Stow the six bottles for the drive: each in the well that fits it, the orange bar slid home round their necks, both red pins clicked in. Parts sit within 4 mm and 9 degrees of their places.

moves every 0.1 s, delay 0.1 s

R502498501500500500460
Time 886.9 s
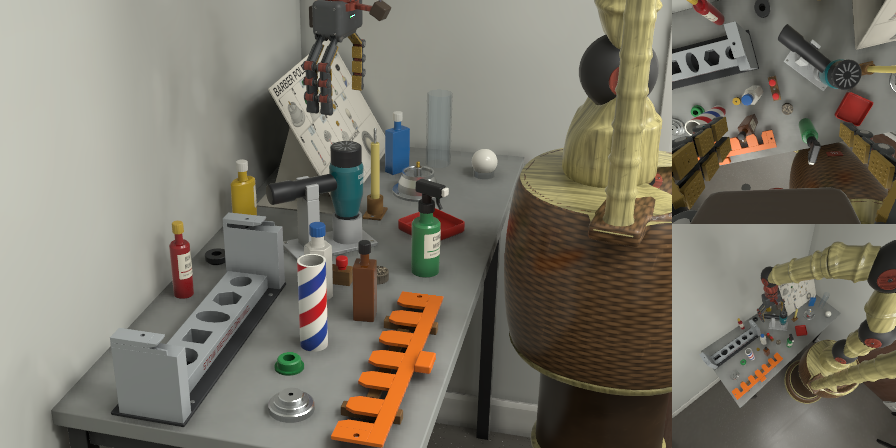C524 R500631667499600500545500589132e593512662

R503499505500500500460
R504501511500501500460
R508504524500502500500
R511508538500503500460
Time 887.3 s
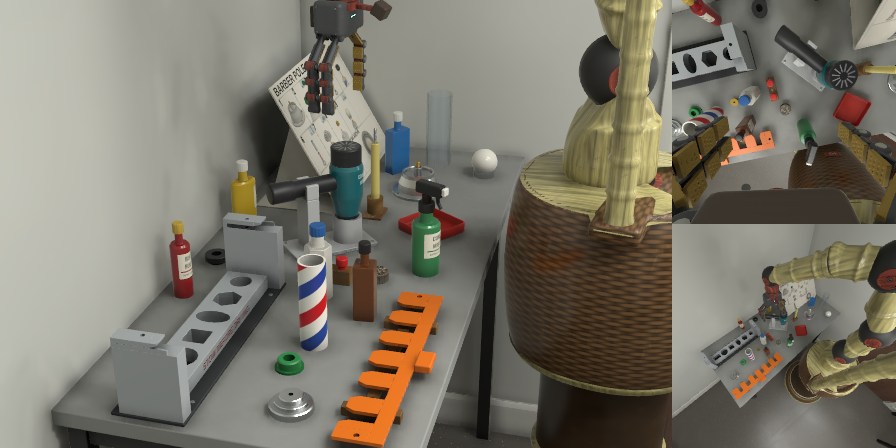C524 R501632670500600500546500589127e593512663

R515510550500504500460
R516511555500504500460
R516511556501505500460
R516511555501505500460
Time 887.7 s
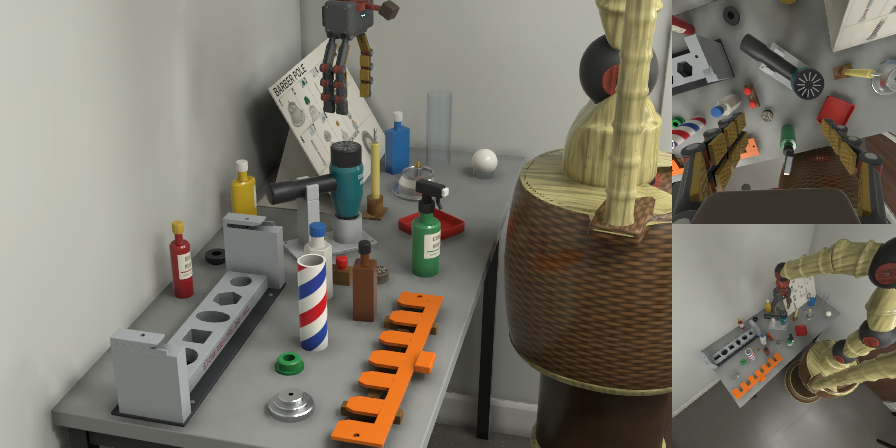C524 R505636686500600499550501587097e593512667

R516511555501506500467
R516511556501506500500
R516512556501506500500
R516512556501506500500
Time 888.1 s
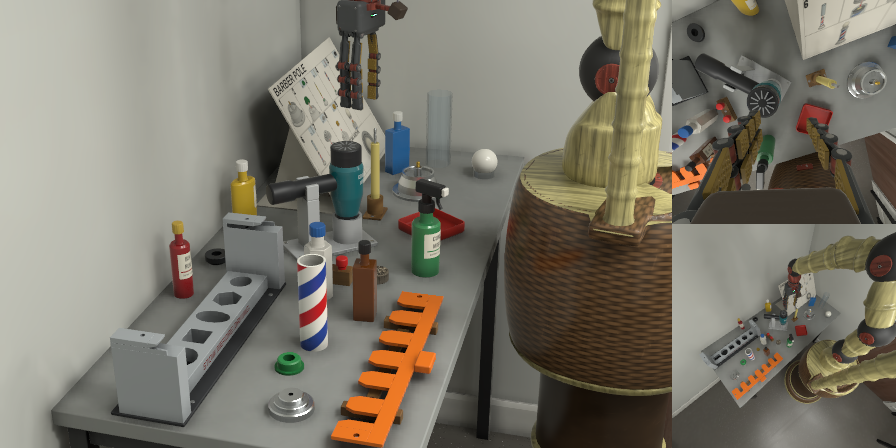C524 R512641711500600499557501582055e591514673

R516511556502507500500
R516511556502507500500
R516512556501506500500
R515512556501506500500
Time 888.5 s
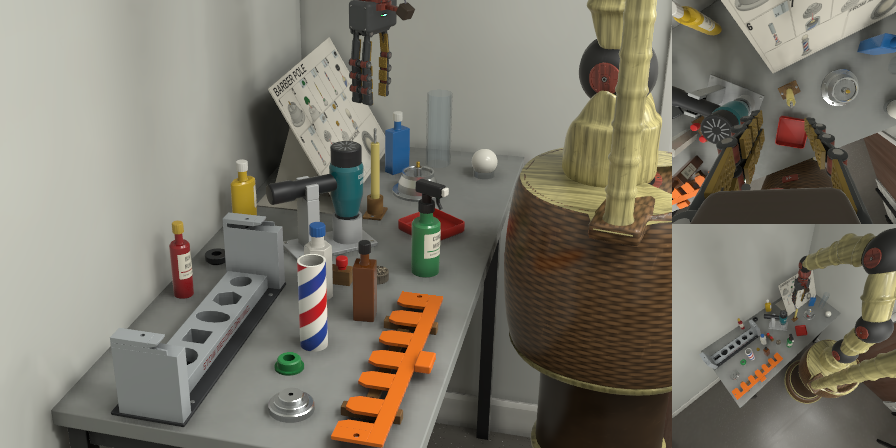C524 R518647733499600499565501576054e588516682

R515512556501506499500
R515512556502507499500
R515513556502506500500
R515514555502506500500
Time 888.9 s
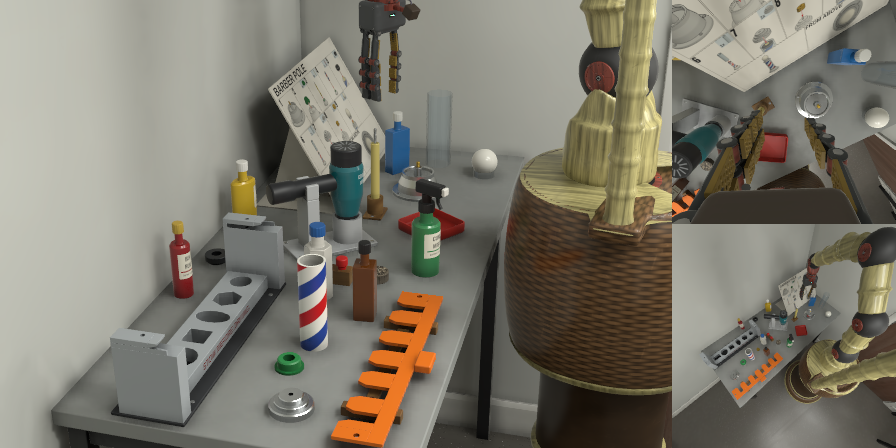C524 R523652756500600499571501570054e584521694

R516514554501505500500
R515515554501505500500
R514516553501505500500
R513517550502504500500
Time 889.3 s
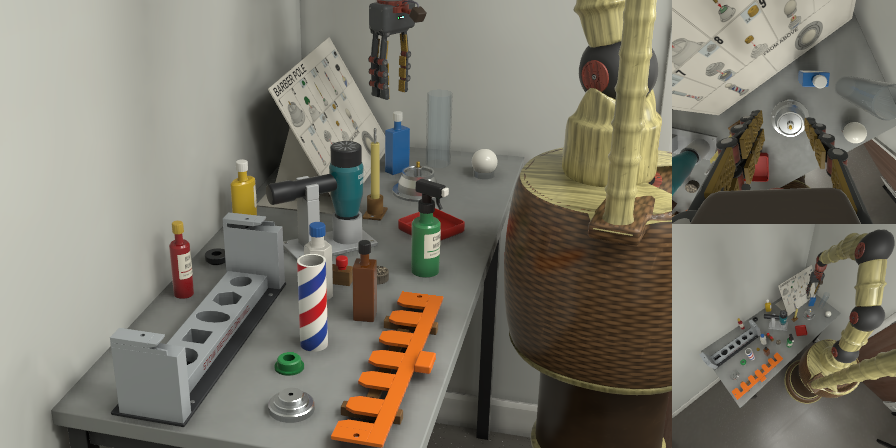C524 R529657775500600499575501566054e582528708

R511517541502503500500
R509517530502502500500
R505516516
R502513506
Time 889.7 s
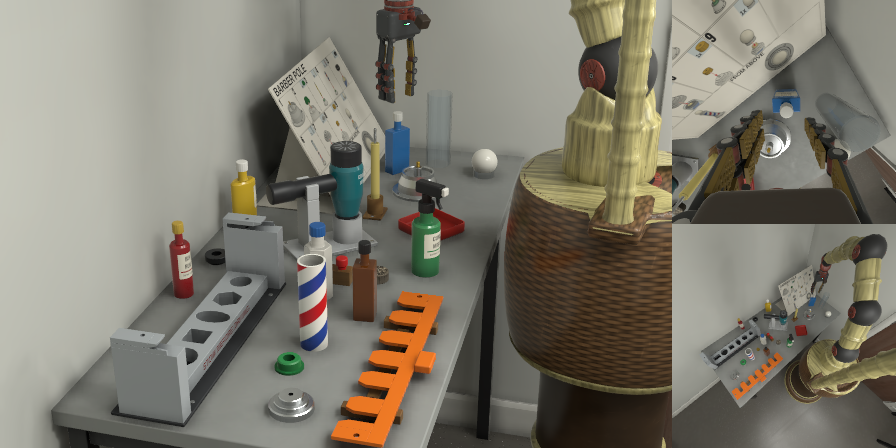C524 R534666794500600499579501562054e580536720

R500508500501500500500
hold
hold
hold
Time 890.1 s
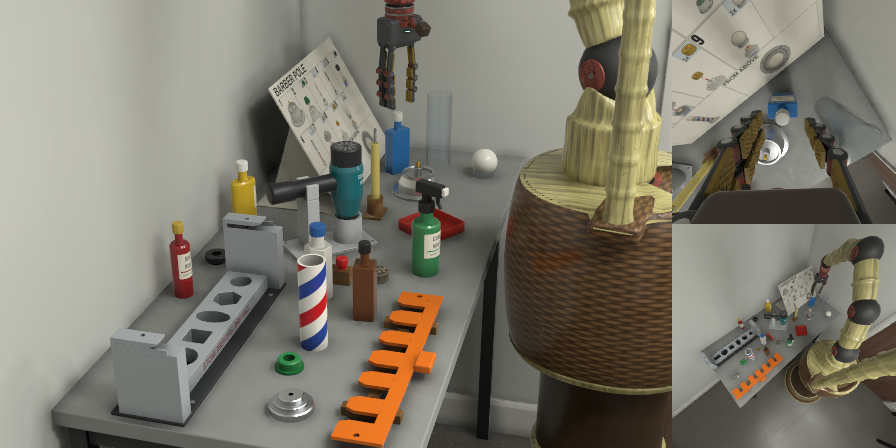C524 R534669794500600500579500562054e579538723

hold
hold
R500497498
R500496497
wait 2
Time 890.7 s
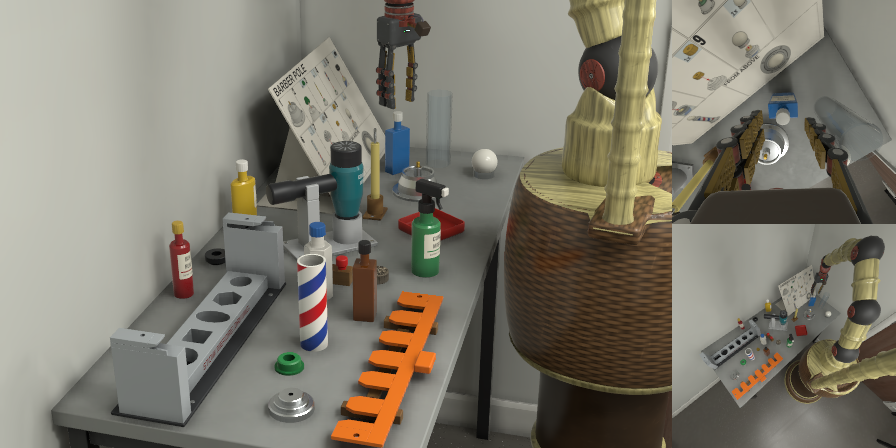C524 R534669794500600500579500562054e579538722

hold
R500504499500500500482
R499509499
R499517499
R499519499
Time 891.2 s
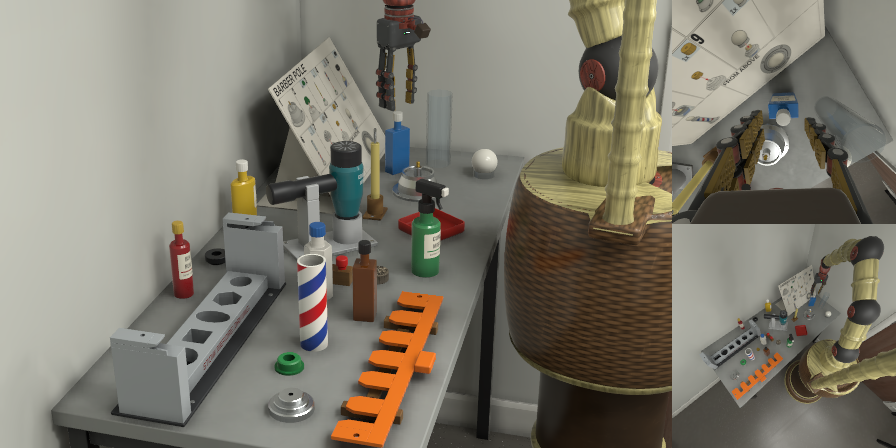C524 R533671794500600500579500562054e579539723

R501517499
R501511498
R501503499501501501500
hold
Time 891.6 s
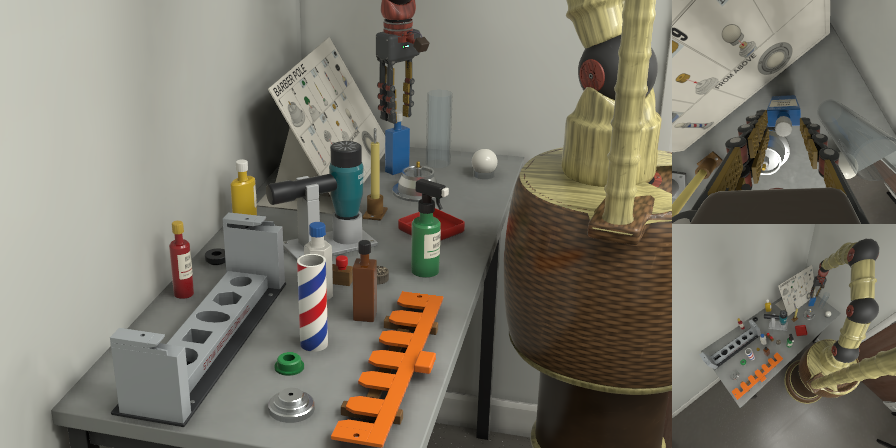C524 R533678794500600500579500562038e577542726

R500497499
R500498499500500500464
R500499499
hold
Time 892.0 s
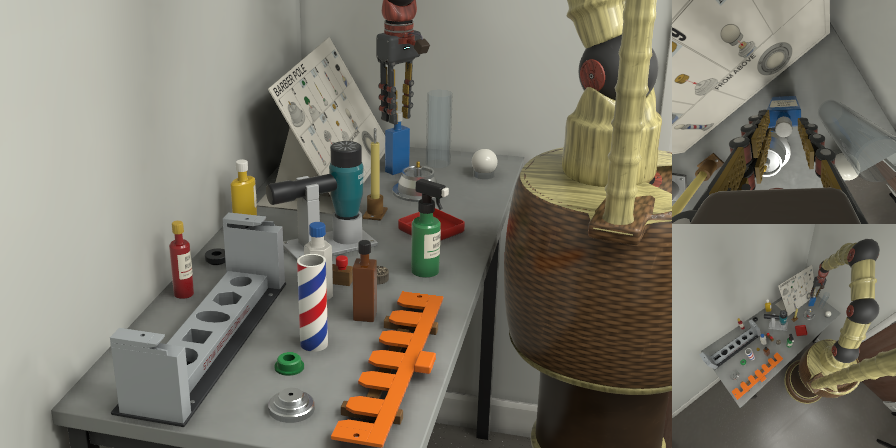C524 R533678794499600500579500561036e577542726

hold
hold
hold
hold
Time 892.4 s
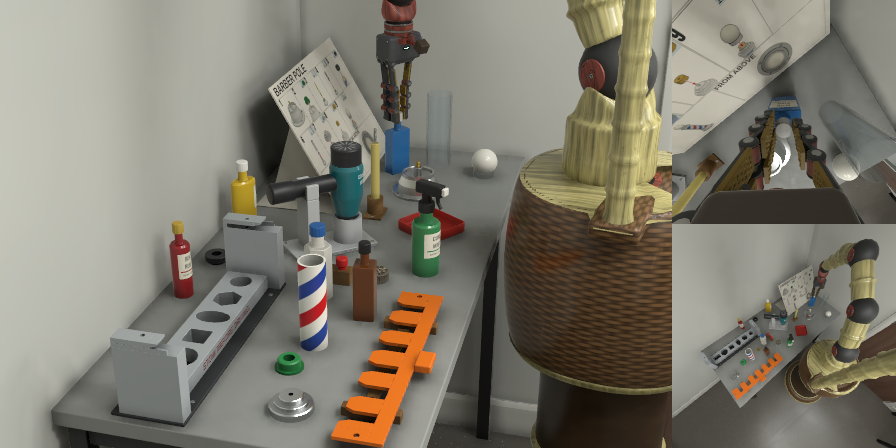C524 R533679794499600500579501561021e577542726

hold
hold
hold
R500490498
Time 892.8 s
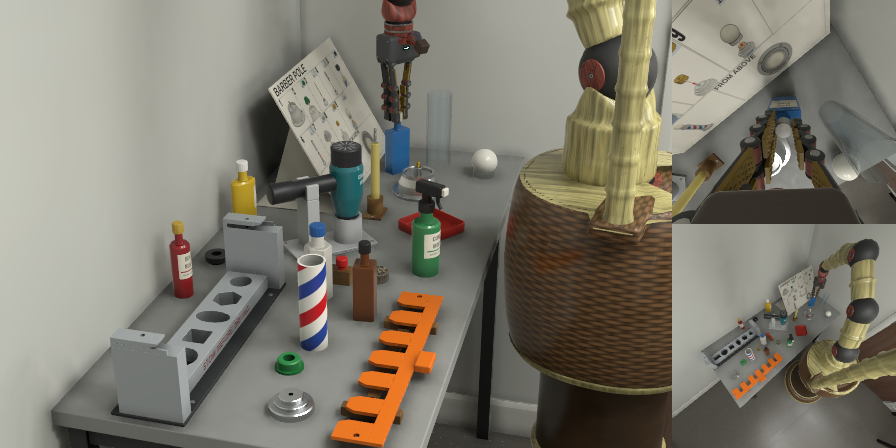C524 R533679794499600500579501561020e577542726

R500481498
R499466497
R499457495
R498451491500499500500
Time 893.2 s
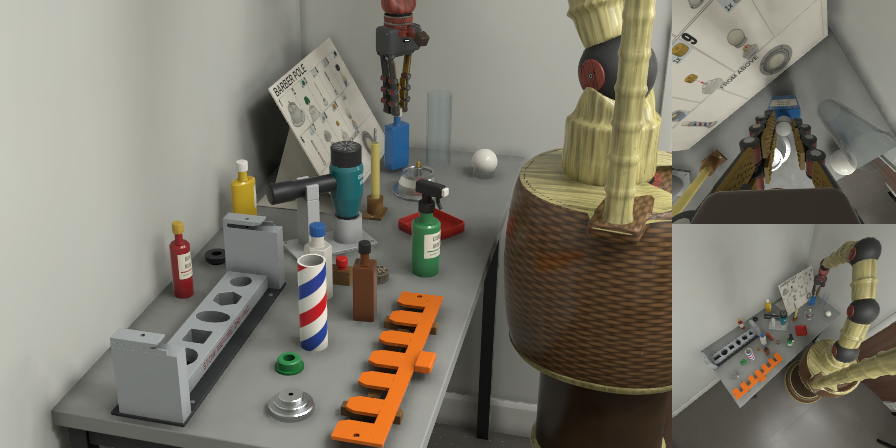C524 R533672794499600500579500561021e578539723

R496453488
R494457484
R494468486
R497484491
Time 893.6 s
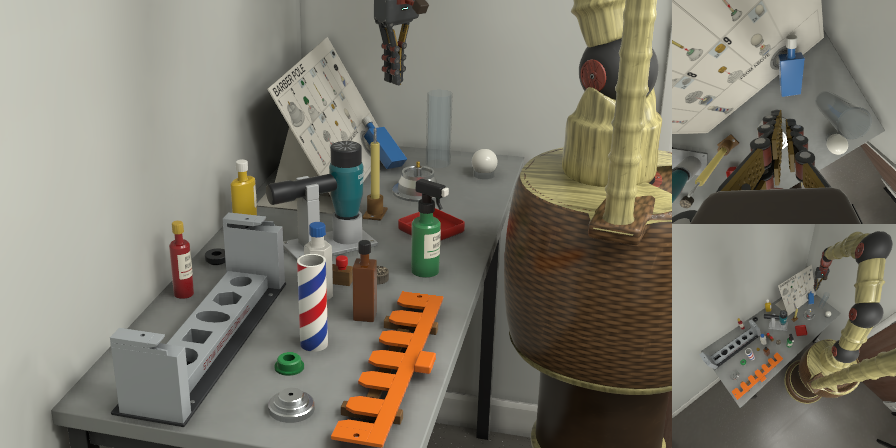C524 R531654790499600501579500562000e582531715

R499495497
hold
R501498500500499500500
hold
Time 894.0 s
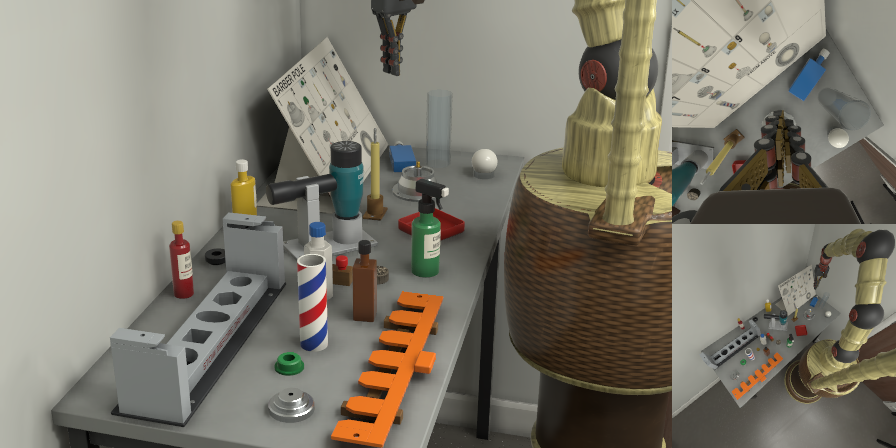C524 R530650788499600500579500562000e583529713

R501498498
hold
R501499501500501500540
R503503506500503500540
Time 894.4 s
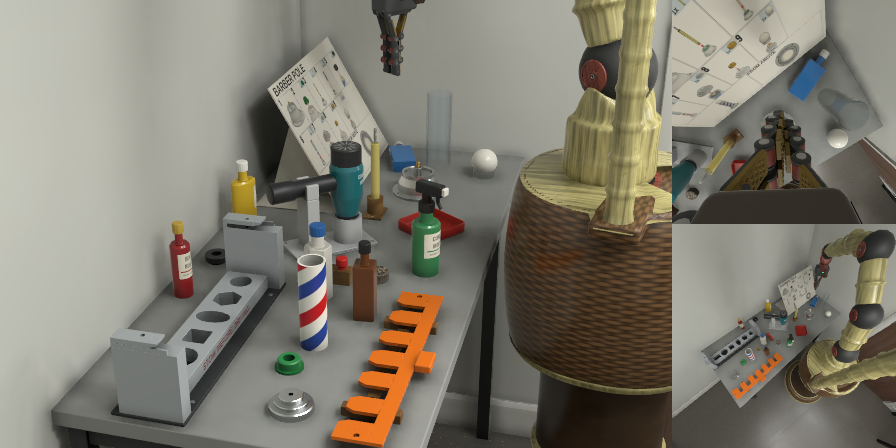C524 R530650788499600500578500562000e583529713

R504507513499507499540
R506512519499513499540
R506514523499517499540
R507515522498519499540
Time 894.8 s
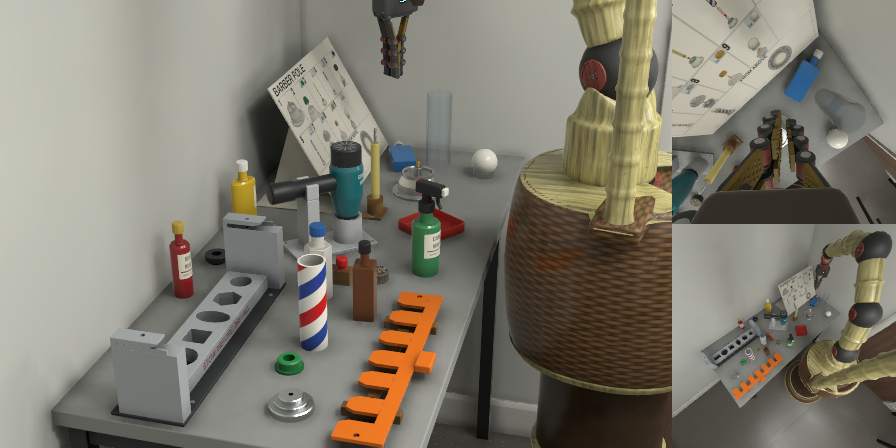C524 R532653793500600499584500555009e581532717

R506515519498520499540
R506516517498520499538
R506519516499519499500
R505522515498519499500
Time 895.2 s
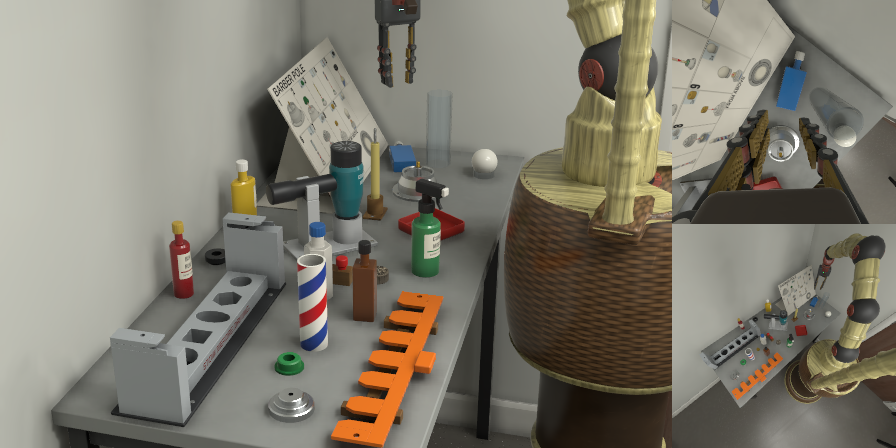C524 R534660802501600495595500530044e580539726

R504528514497517499500
R504535513497513500500
R504541511497507500500
R503543506497503500500
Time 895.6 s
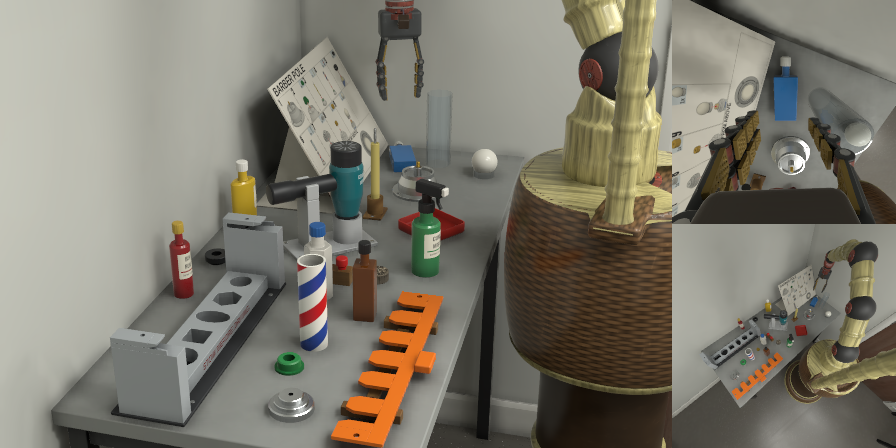C524 R535672808501600491600500507064e578549735

R502543502497501500500
R501539500
R501532499
R501521498
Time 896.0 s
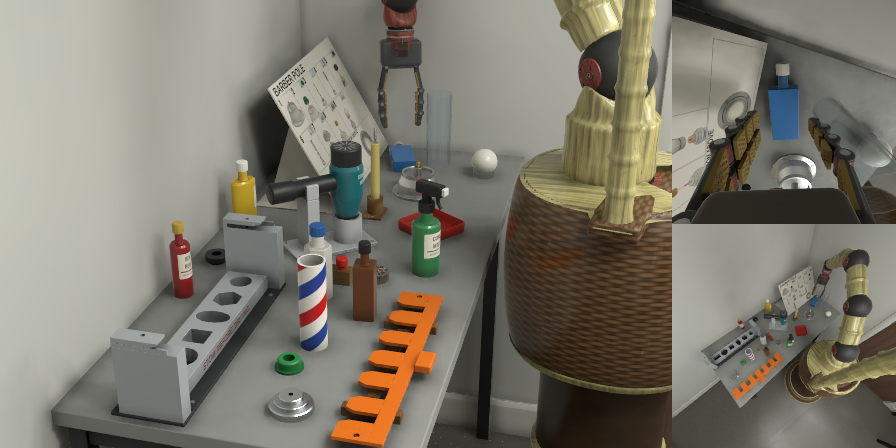C524 R536690811501599486600500504064e576561743

R501512498
hold
R500500499500500500500
R500498499
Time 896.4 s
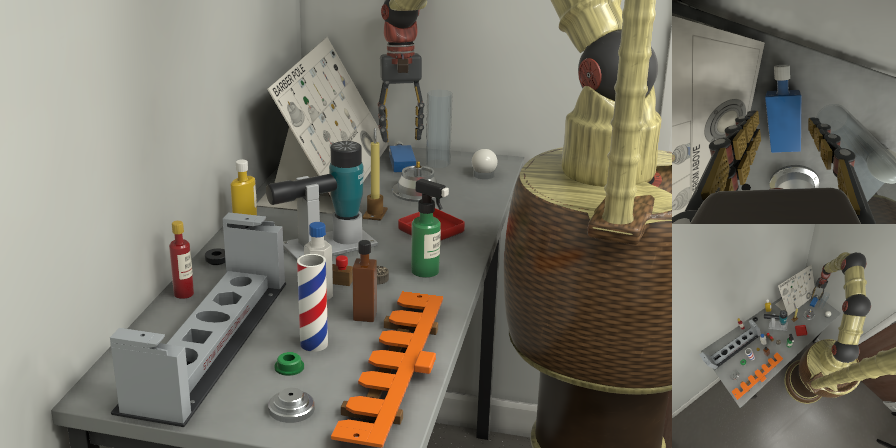C524 R536697811501599486600500505064e575565745

hold
hold
R501502499
R501508499
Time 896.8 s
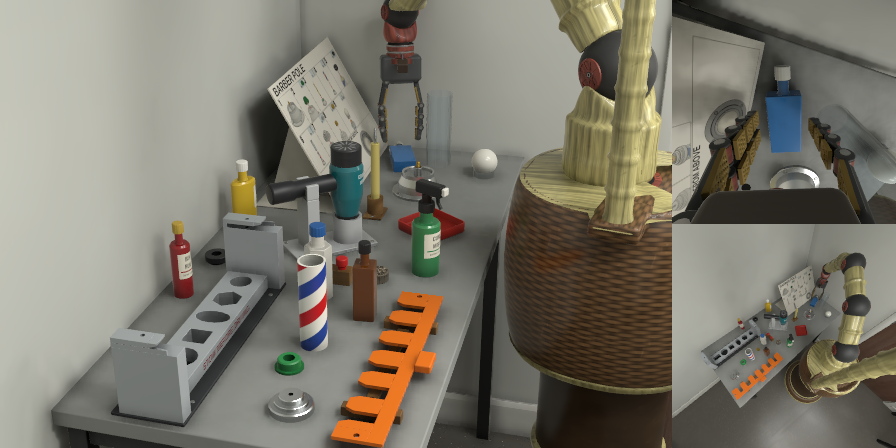C524 R536697811501599486600500505064e575565745

R501517499
R500522500
R501520499
R501513498
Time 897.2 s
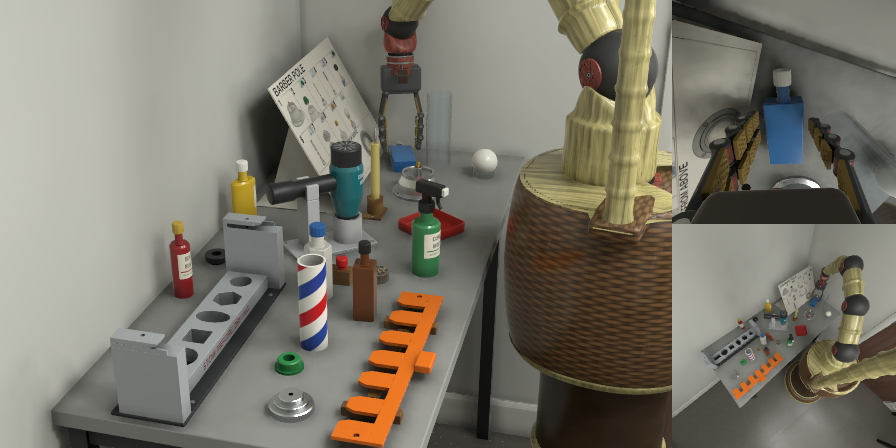C524 R536704811501599486600500505064e574569747

R501505499
hold
hold
R500498498500500500460
R500498498500500500460
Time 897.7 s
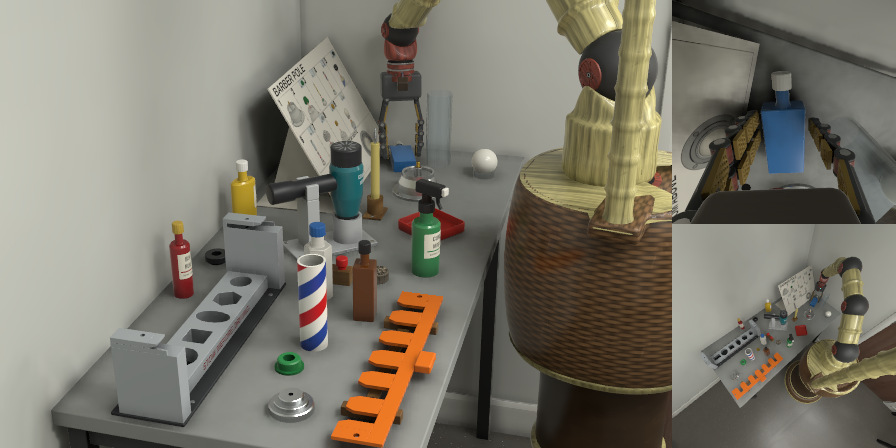C524 R536707811501599486600500505064e573572748

R500498498500500500460
hold
hold
R501498499500500500460
R501498499500500500460
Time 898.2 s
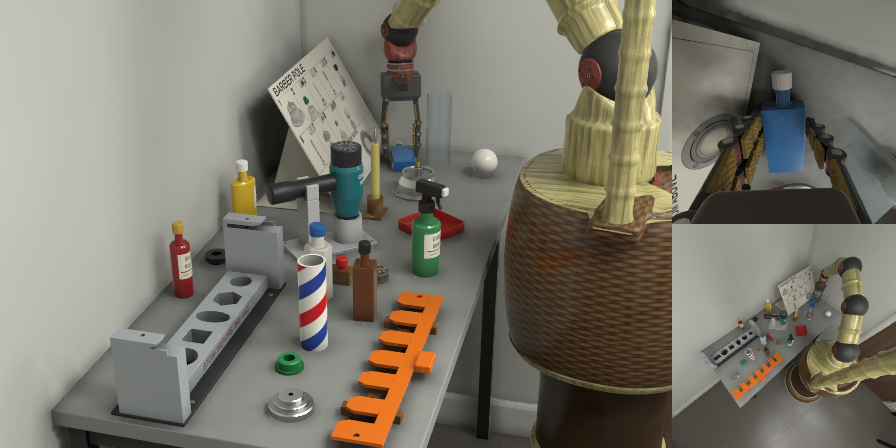C524 R536707811501599486600500505053e573572748

R501498499500500500490
R500498499501500500490
R500498499500500500490
hold
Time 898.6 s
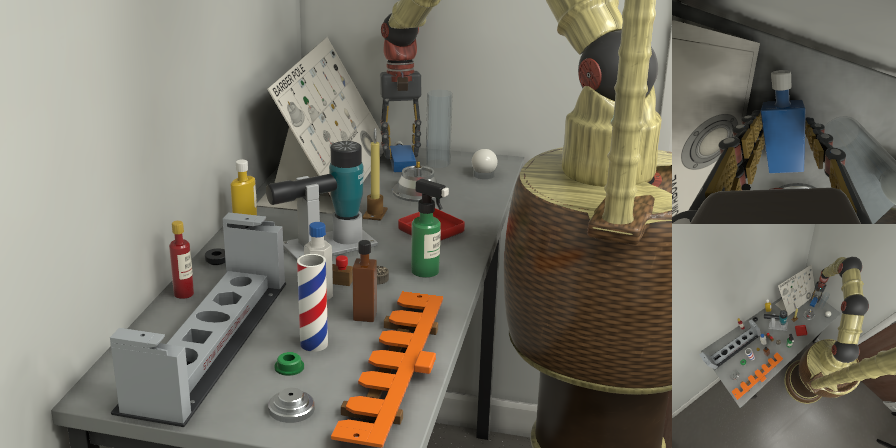C524 R536707811501599486600500505051e573572748

hold
hold
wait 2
R501491499
R501481499
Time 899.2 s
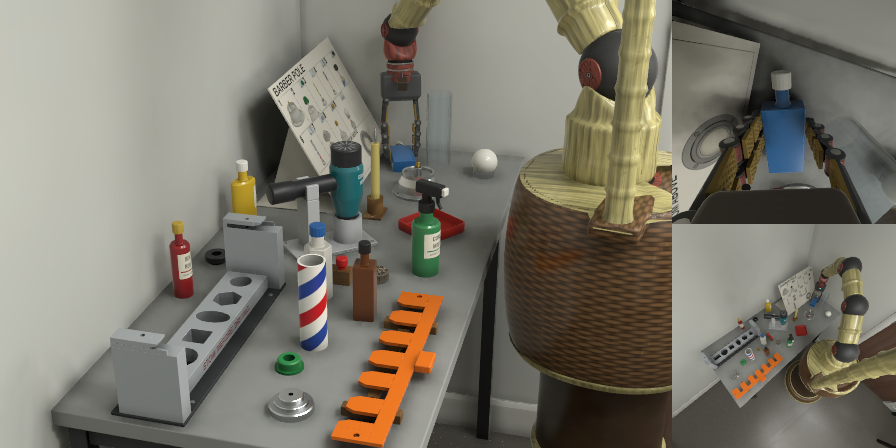C524 R536707811501599486600500505051e573572748

R500464499
R500451497501498500500
R499449493501492500500
R498455488501485500500
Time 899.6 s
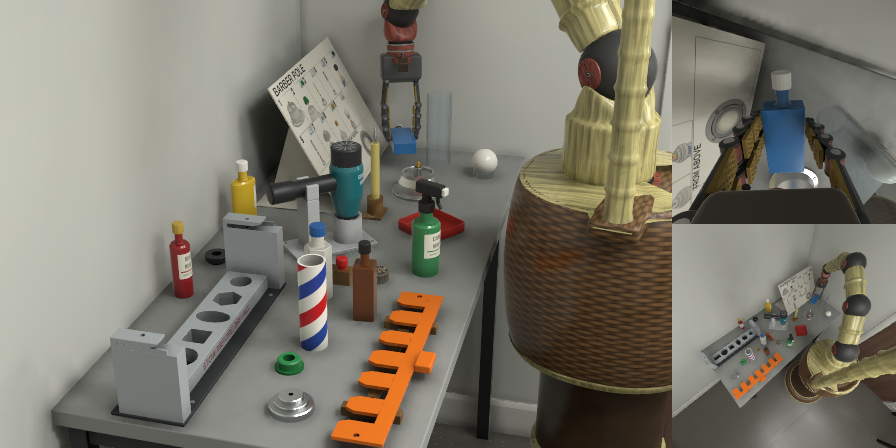C524 R536693811501599487600500506051e575564745

R498466483504482501500
R497474482507482502500
R497481479509482503500
R497484479509483503500
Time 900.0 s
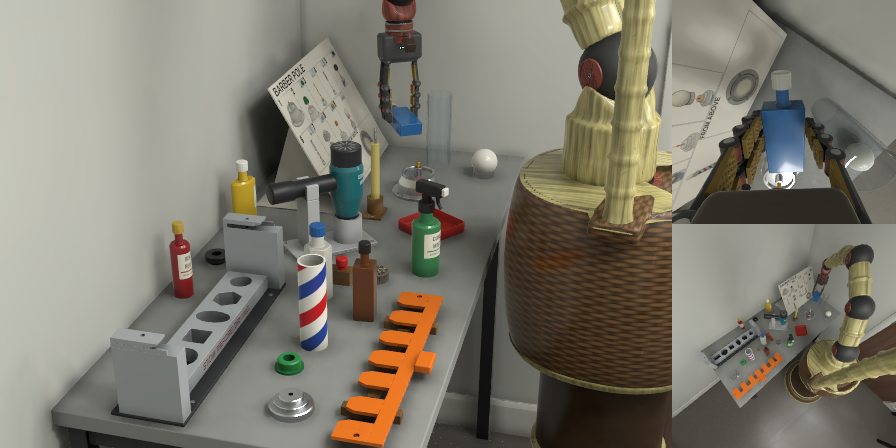C524 R535681804501600495595500530051e576551735

R499486479509483504500
R500488480508483504500
R503490480508483505500
R504491480508483506500
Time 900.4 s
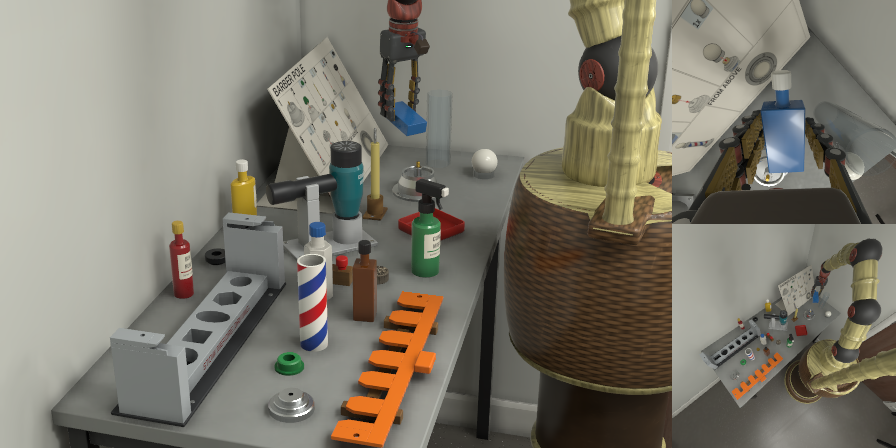C524 R535677797496600507585500552051e579541724

R505492480508483507500
R506493481508484507500
R508494482508484508500
R509495483507484509500
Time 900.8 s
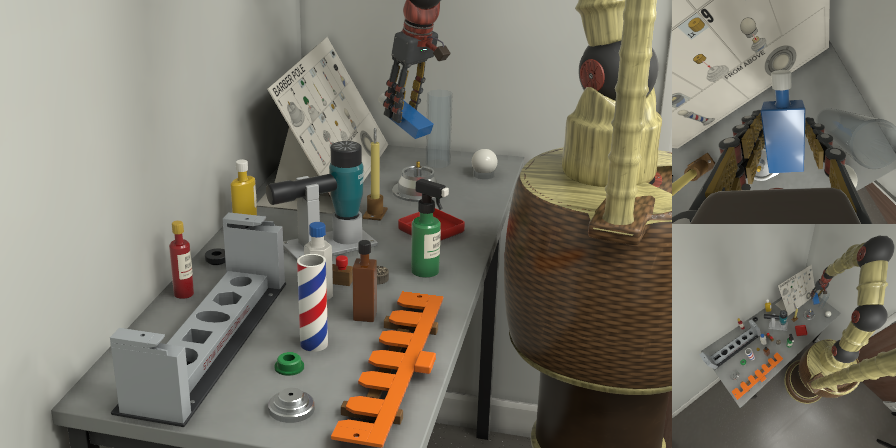C524 R536675789484597517571500570051e585534715

R510495483507483509500
R511497484507483509500
R511497484506484510500
R512498484506484511500
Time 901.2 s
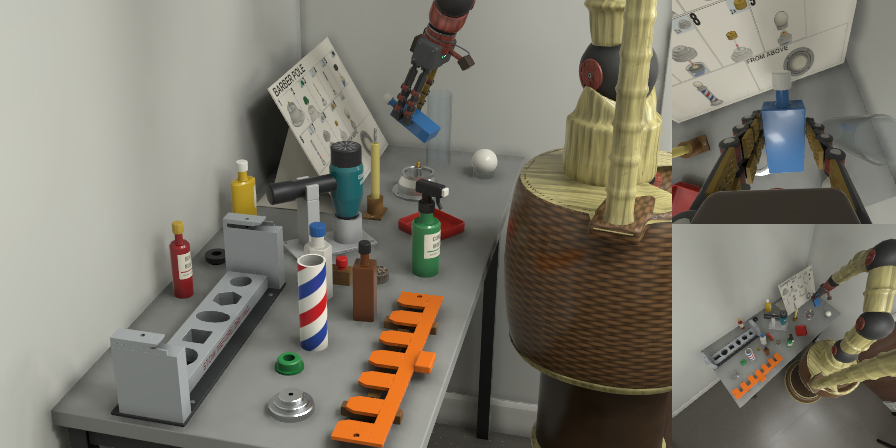C524 R540674783468592521554500584051e593531708

R512498485506484512500
R513499485505484512500
R512499485504484512500
R512499486504484513500
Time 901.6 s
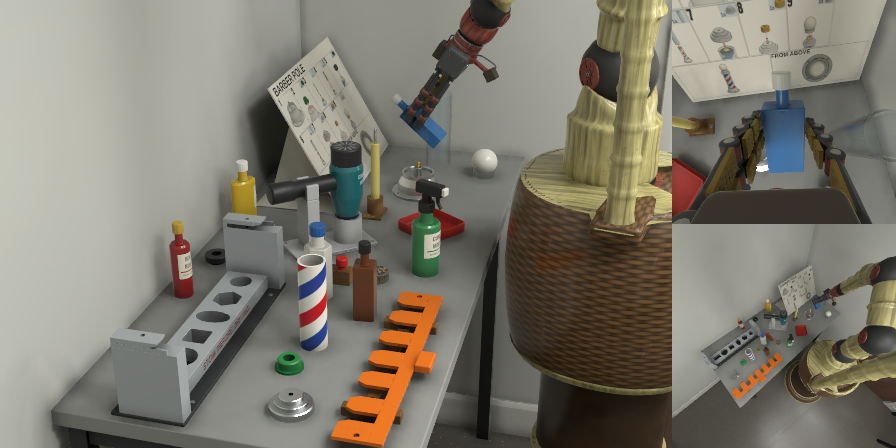C524 R545674777449584518534501594051e603537700

R513499486504485513500
R515499485503485514500
R516500484502485514500
R516500484502486515500
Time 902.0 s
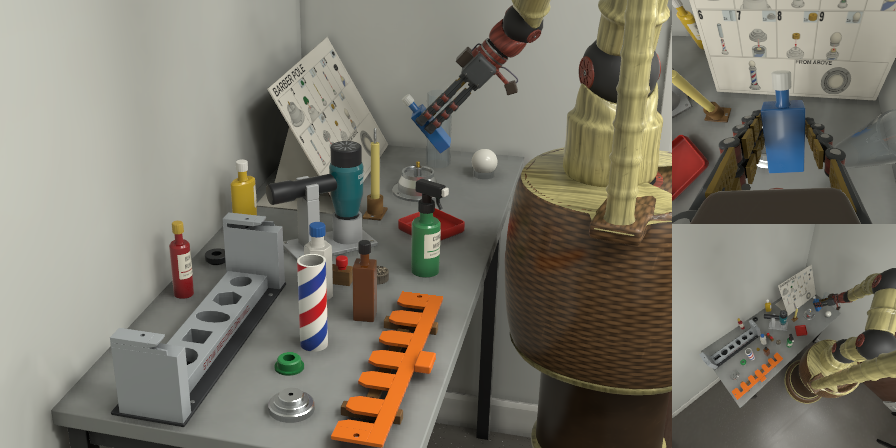C524 R550675773434574511516500599051e610544699

R516500483501487515500
R517501482500487515500
R518501481499488516500
R520502480499490517500
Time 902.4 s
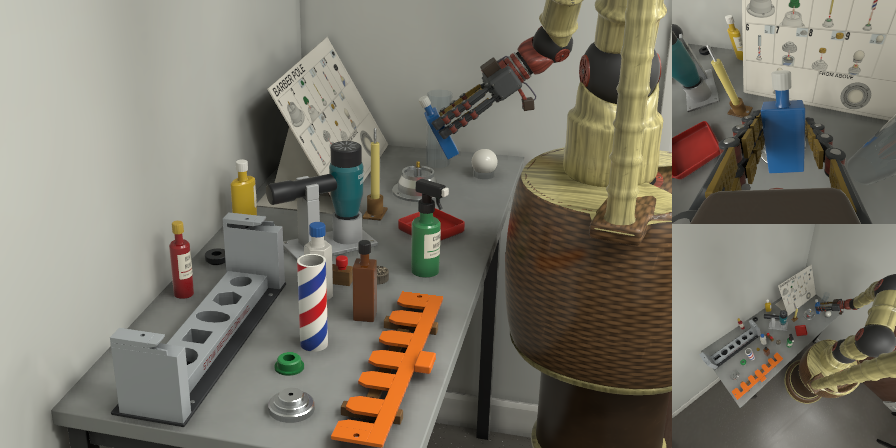C524 R557675766418557496495500600051e616551706

R522503477498494519500
R524507475498498519500
R524514476498500519500
R522521478498500519500
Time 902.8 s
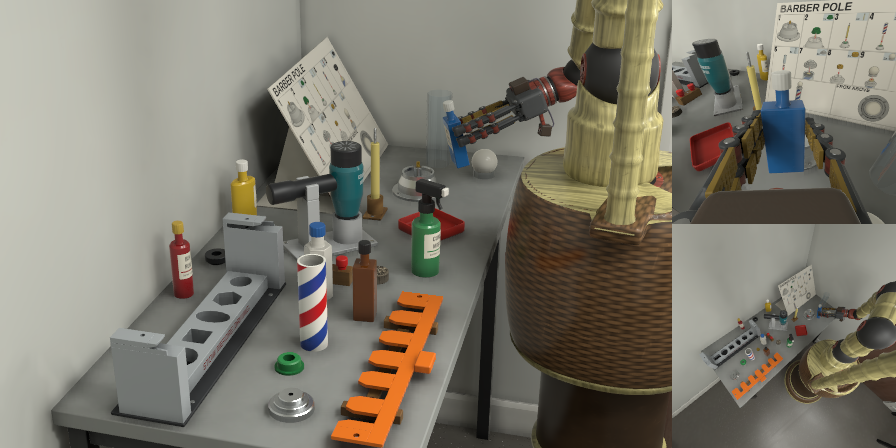C524 R566678757407534489488500599051e624562714

R515528484498500516500
R508530491498500512500
R502525496499500506500
R501516498
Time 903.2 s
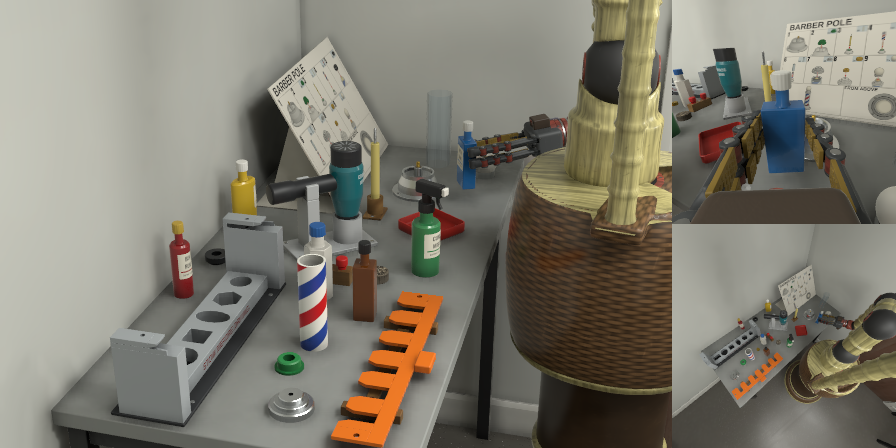C524 R572689752402514487487500599051e632580724

R500506498
hold
hold
hold
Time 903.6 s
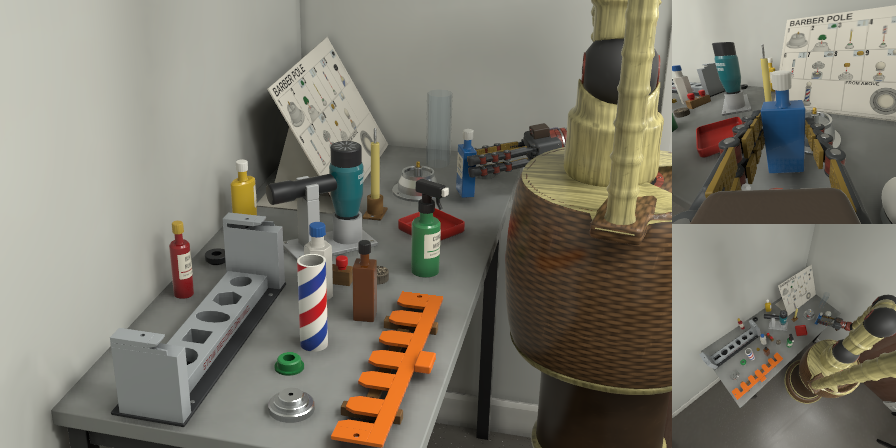C524 R572693752402514488488500599051e632585726

hold
hold
R501499499
R501501498
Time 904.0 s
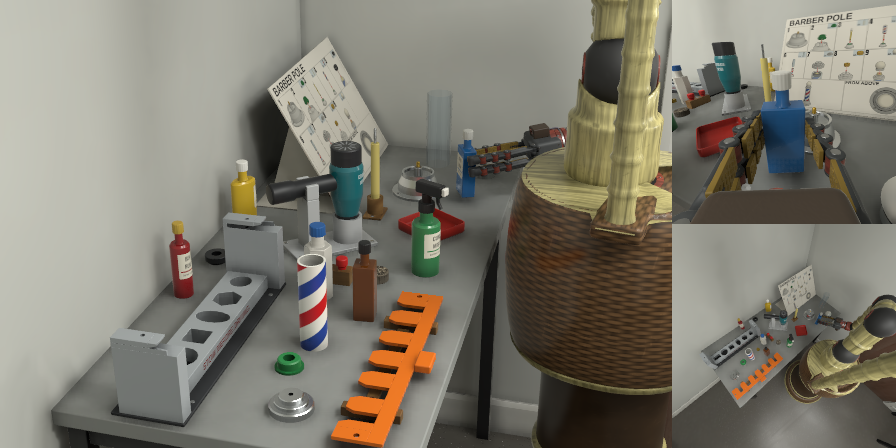C524 R572693752402514488487500599051e632585726

R501503499
R500504499
R500503499
R500503498
